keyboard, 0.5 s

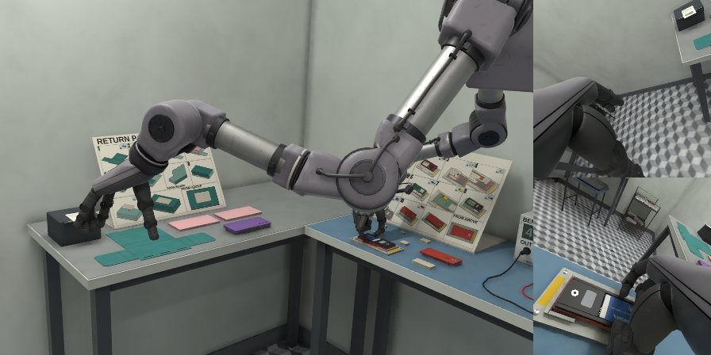R 340 591 1581, 7 99 -11, -86 1 -51, 19, tips 15 23 109, 23 70 110, 5 43 71, -11 40 63, -27 38 58. L -236 341 915, 0 100 0, 93 0 -36, 96, tips 15 12 123, 26 -105 124, 5 -106 125, -16 -106 122, -40 -102 103. Base. Camera 607, 1 25 97, 100 -4 0

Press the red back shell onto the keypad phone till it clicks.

R> d14 r13 s9 z11 thumb 0 -7 0 index 1 7 0 middle 0 0 1 ring 0 -1 1 little -1 0 1
